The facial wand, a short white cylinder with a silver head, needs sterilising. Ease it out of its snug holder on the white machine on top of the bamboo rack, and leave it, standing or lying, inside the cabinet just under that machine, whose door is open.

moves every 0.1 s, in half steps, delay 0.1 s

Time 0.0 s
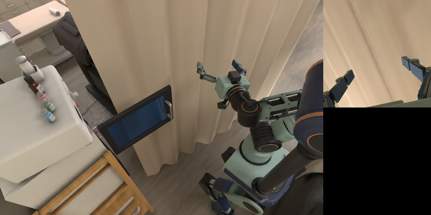C553 R546638403483511598402485485138e645625344

hold
R500496500
R500488500e500488500
R500474500e500472500
R500464500e500460500
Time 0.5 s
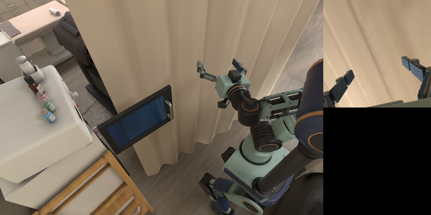C553 R546636403483511598402485485138e645624344

R500454500e500458500
R500446500e500458500
R500450500e500460500
R500458500e500460500
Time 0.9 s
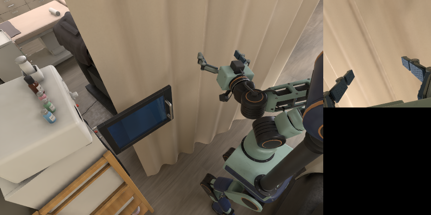C553 R546626403483511598402485485138e645615344

R500462500e500460500
R500460500e500460500
R500464500e500460500
R500464500e500460500
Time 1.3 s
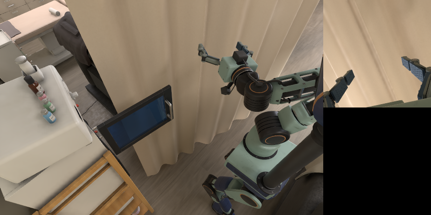C553 R546617403483511598402485485138e645606344

R500462500e500460500
R500458500e500460500
R500456500e500460500
R500460500e500460498
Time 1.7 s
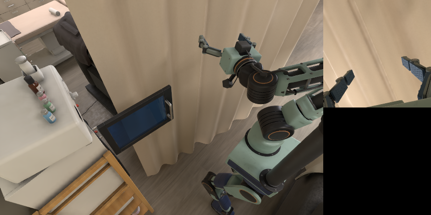C553 R546608403483511598402485485138e645597344

R500464500e500460498
R500464500e500460500
R500468500e498458500
R500478500e498466500
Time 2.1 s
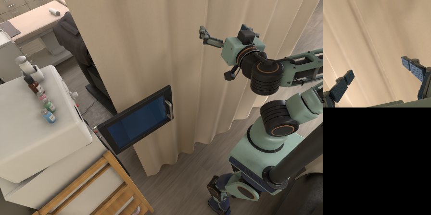C553 R546600403483511598402485485138e645588344

hold
hold
hold
hold
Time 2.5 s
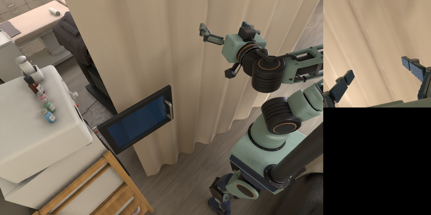C553 R546598403483511598402485485138e645584344

hold
R483504508489498505460
R465512516474494510460
R443518519459492518460
R426518517450494524460
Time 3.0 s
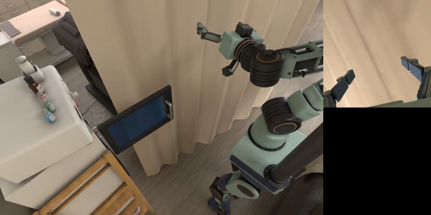C553 R544598404482516597403482485135e643583345

R413512504445498527460
R403506489442504532460
R404498475446508533461
R404492467450512532500
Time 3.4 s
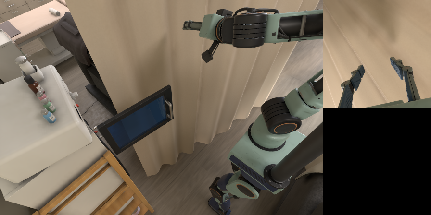C553 R524602406473551582410457497076e630577348

R409488459452514534500
R410486455454514533500
R413482452458514532500
R415480452462516531500
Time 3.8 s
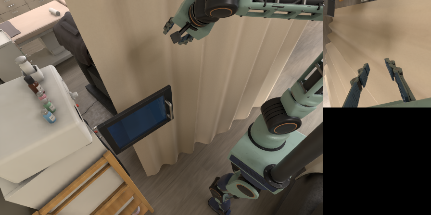C553 R506600399467569564422441523052e612572349

R424482456465514526500
R438486463472510523500
R457488473479508517500
R471490480487506513500
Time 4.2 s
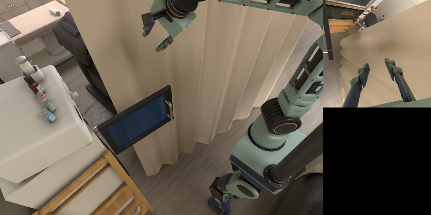C553 R487596388457577547441437550052e600570349

R486496491494502508500
hold
hold
hold
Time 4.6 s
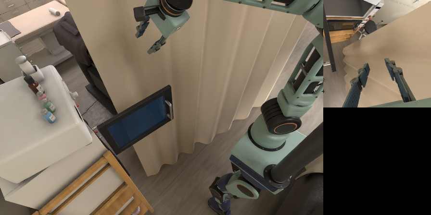C553 R483594385453577543447437556052e597570349

R481494490494500508500
R461486480485498516500
R440480473479498523500
R424476464474496529500
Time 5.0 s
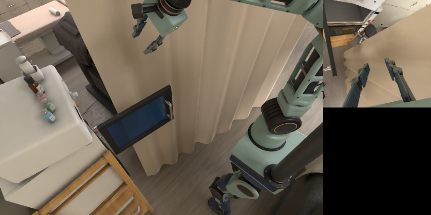C553 R479593383449577539450437559052e596570349

R414474458470494529500
R410470455467494528500
R407470454465498525500
R405474452460500522500
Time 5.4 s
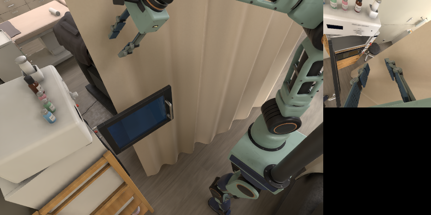C553 R463588376434572523459440569052e588571350

R405474452452504521500
R404472456445510521500
R405472462446514523500
R404474467446516525500e445516500
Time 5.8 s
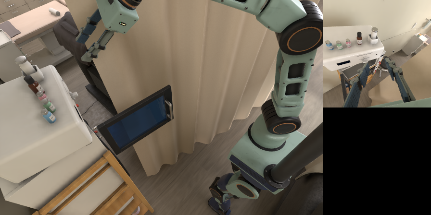C553 R440581364422563500471465589052e572574351

R412474473454514525500
R422476481465512525500
R442480489476508520500
R463486492485504514500
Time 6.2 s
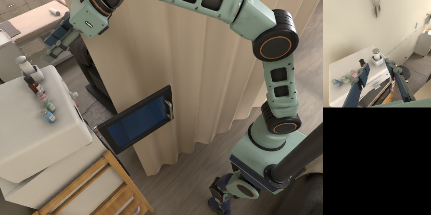C553 R420576359412547490485493599052e561578352

R480494494492502508500
R494498499497502503500
hold
hold
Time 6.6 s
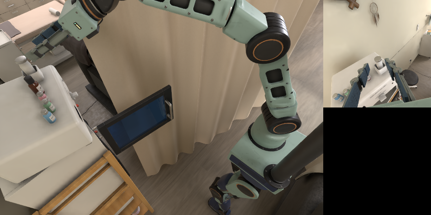C553 R415574358409541489488500599052e558579352

R487510499
R473522498
R460532497
R456534498
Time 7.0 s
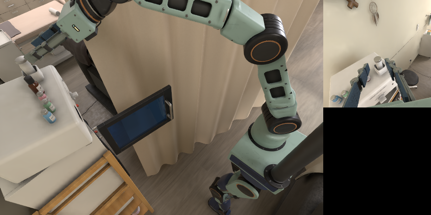C553 R412576357409541489488500599052e556580352

R458532497
R463526498
R470520497
R479514497
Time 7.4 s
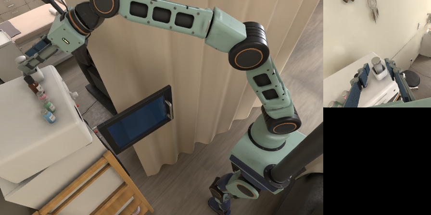C553 R404582357410541489488500599052e548585352

R487508499
hold
hold
hold
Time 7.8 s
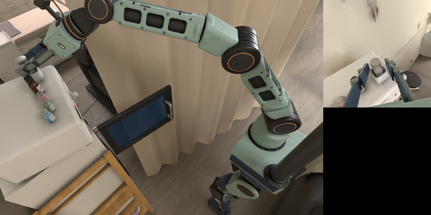C553 R400585357409541489488500599052e545587352

R500500500500500500460
R500500500500500500460
R500500500500500500460
R500500500500500500460
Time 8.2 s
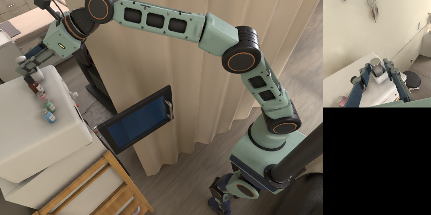C553 R400585357409541489488500599037e545586352

R500500500500500500470
hold
hold
hold
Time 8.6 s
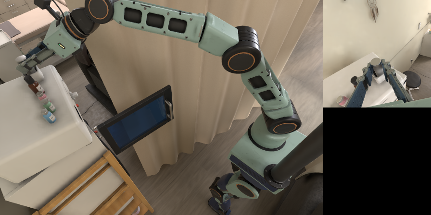C553 R400585357409541489488500599027e545586352

R500494500
R500482500
R500474500
R500472500
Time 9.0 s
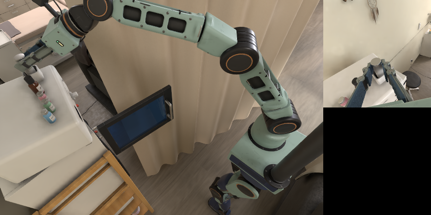C553 R400583356409541489488500599027e544587353

R500470500
R500468502
R509468504500498502500
R526472506500492502500
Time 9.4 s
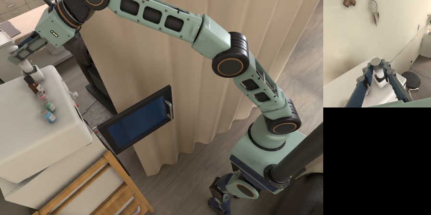C553 R400576357409541489488500599027e540591353

R549478509498486500500
R573492514498480500500
R586502515500478500500
R591506514502476498500
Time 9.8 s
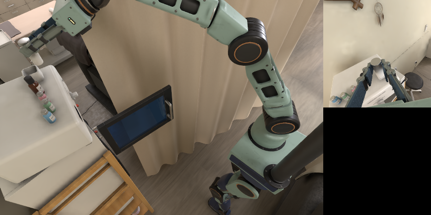C553 R412573359411540478476500597027e550584357

R587510513502476498500
R581522514500476498500
R568542511500478498500
R546570502500482498500
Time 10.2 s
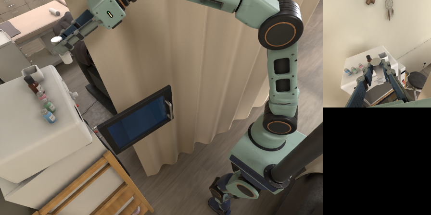C553 R431577362416540463460500592027e568576360

R519594494500486498500
R500604492502492498500
R492606492502494498500
R490606490
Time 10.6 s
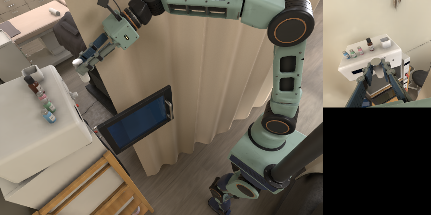C553 R435597361420540456452500588027e573574360

R489606488500496498500e482506502
R491604488500494500500
R493604487
R491602490500496498500
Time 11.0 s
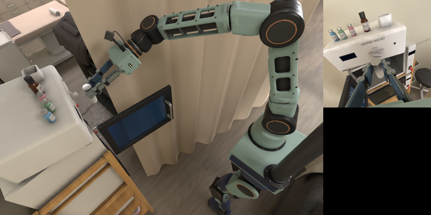C553 R433621358421540453449500586027e569575362

R491602490502496498500
R491604490502496500500
R493596489500496500500
R494582491500496500500
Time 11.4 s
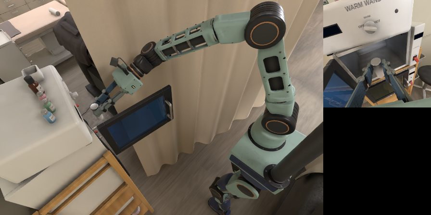C553 R430643356423540451446500584027e562579366

R494570493
R497548495500498500500
R499530496
R500510498
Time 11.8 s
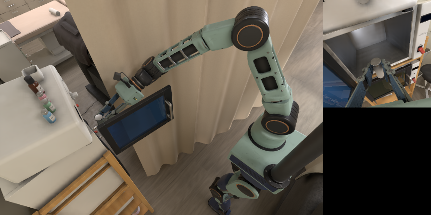C553 R429657354424540449444500583027e555583370

hold
hold
hold
R486500491
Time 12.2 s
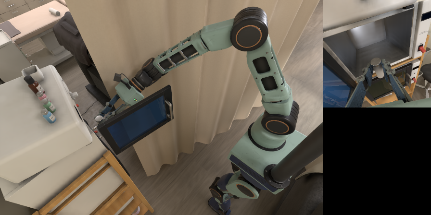C553 R429657354424540449444500583027e555584371

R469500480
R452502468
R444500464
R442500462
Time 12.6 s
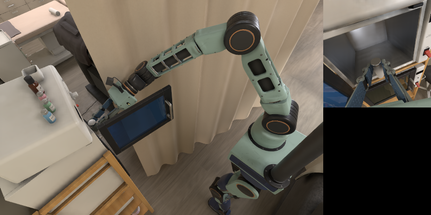C553 R421658349424540449444500583027e550586370

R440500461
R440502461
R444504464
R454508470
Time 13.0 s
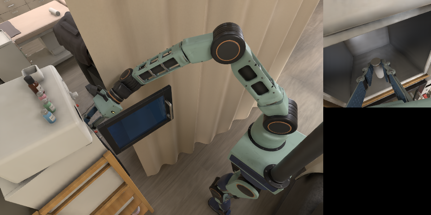C553 R408658340424541449444500583026e541592369

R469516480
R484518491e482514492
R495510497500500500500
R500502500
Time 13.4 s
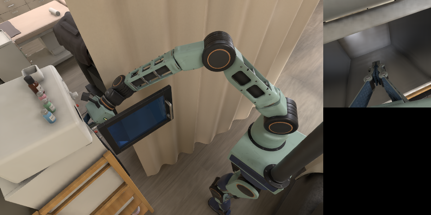C553 R402661337424541449444500583000e535597366

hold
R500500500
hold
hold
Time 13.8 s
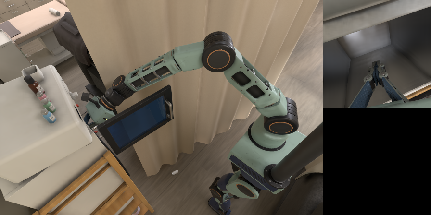C553 R402661337424541449444500583000e535597366

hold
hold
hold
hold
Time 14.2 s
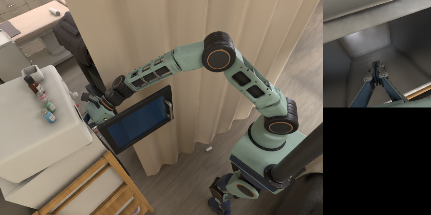C553 R402661336424541449444500583000e535597366

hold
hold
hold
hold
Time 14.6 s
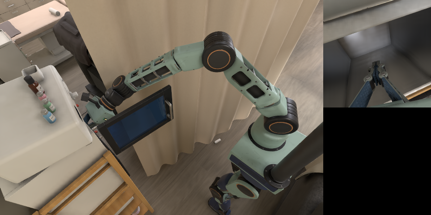C553 R402661336424541449444500583000e535597366

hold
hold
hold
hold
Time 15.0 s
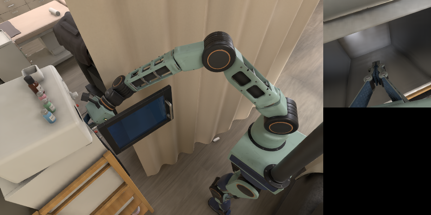C553 R402661336424541449444500583000e535597366

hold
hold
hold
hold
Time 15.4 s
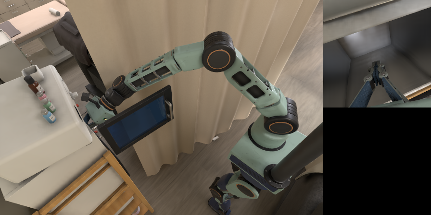C553 R402661336424541449444500583000e535597366

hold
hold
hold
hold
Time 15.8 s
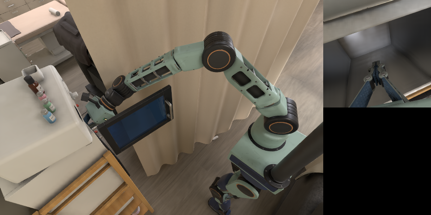C553 R402661336424541449444500583000e535597366

hold
R517498512500500498540
R536496524502500498540
R556492538503500497540
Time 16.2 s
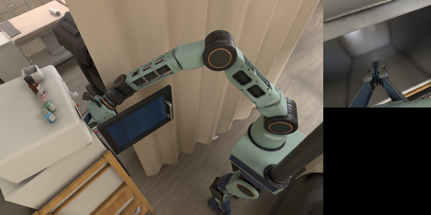C553 R403661337425541449444500583000e536596366

R566494544503500495540
R571494549503500493534
R576496552505500493500
R580498553508500488500
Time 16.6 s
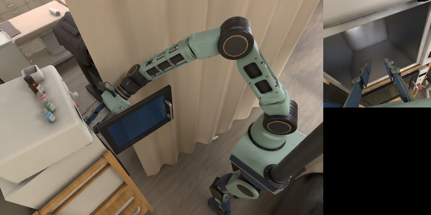C553 R419660348426545450445500583051e546588368

R582502553511502483500
R587506556515504476500
R591510557518504471500
R592512559520506469500
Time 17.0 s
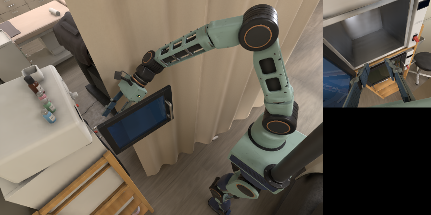C553 R438660360431559457447500585051e559580366

R589514558519506467500
R591514557519506465500
R589512556517506467500
R588514552517508467500
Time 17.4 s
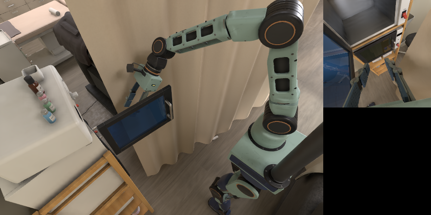C553 R456662371444576468451500587051e569575361

R585514550517508465500
R585514550517508465500
R581512549517508467500
R574512545516506470500
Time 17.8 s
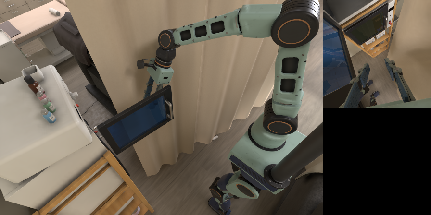C553 R475665382462590481456501590051e575573358

R564510539514506472500
R547508528510506479500
R533504519507504486500
R517502511504500491500
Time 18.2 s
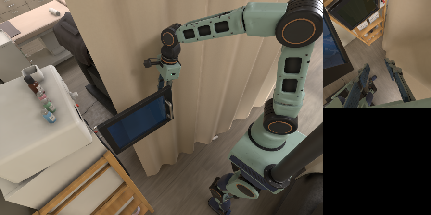C553 R490668390480598491461500592051e577573357

hold
hold
hold
hold
R500504500
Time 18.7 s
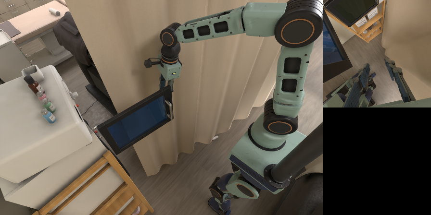C553 R491668391483598492461500592051e577573357

R500510500e499510496
R500516500e499518494
R500522498e500524498
R500528500e502528500
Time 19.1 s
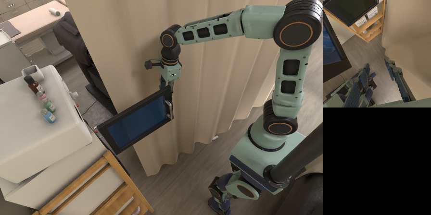C553 R491670391483598492461500592051e577575357

R500534502e502536500
R500538500e500540500
R500546500e500542500
R500552500e498542500
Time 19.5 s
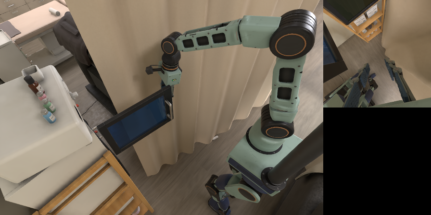C553 R491677391483598492461500592051e577582357

R500552500e498542500
R500542500e500540500
R500538500e502540500
R500540500e500540500
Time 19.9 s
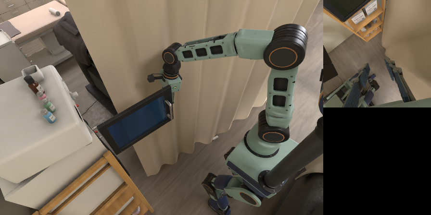C553 R491688391483598492461500592051e576591357

R500538500e500540500
R500540500e500540500
R500540500e500540500
R500540500e500540500
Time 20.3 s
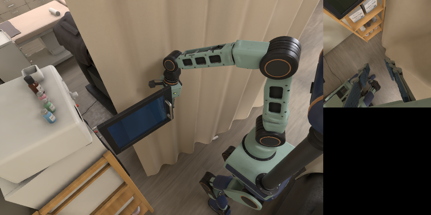C553 R491697391483598492461500592051e576600357

R500542500e500540500
R500540500e500540500
R500538500e502540500
R500536500e502540500
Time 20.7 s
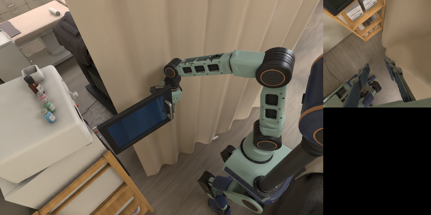C553 R491706391483598492461500592051e576609357

R500542500e500542500
R500542500e500542500
R500540500e500542500
R500542500e500542500
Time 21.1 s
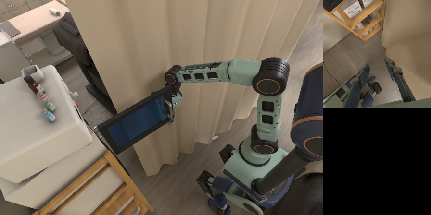C553 R491715391483598492461500592051e576618357

R500542500e500542500
R500540500e500542500
R500540500e500540500
R500542500e500540500
